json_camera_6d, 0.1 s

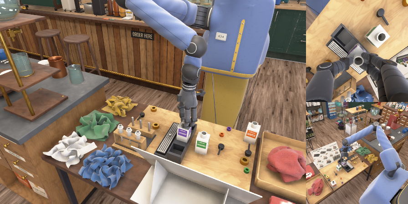R 153 92 1015, -2 84 54, 29 52 -80, 15, tips 0 -19 176, 15 21 178, -15 18 177. Base. Camera 803, -1 -83 -56
{"arm": {"position": [0.153, 0.092, 1.015], "rotation": [0.957, -0.144, 0.254, 0.291, 0.519, -0.804], "gripper": 0.015, "thumb": [0.000, -0.019, 0.176], "index": [0.015, 0.021, 0.178], "middle": [-0.015, 0.018, 0.177]}, "base": [0.000, 0.000, 0.000]}

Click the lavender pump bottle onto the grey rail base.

{"arm": {"position": [0.150, 0.098, 1.019], "rotation": [0.957, -0.151, 0.248, 0.291, 0.515, -0.806], "gripper": 0.001, "thumb": [0.000, 0.010, 0.161], "index": [0.015, -0.004, 0.167], "middle": [-0.015, -0.004, 0.167]}, "base": [0.000, 0.000, 0.000]}
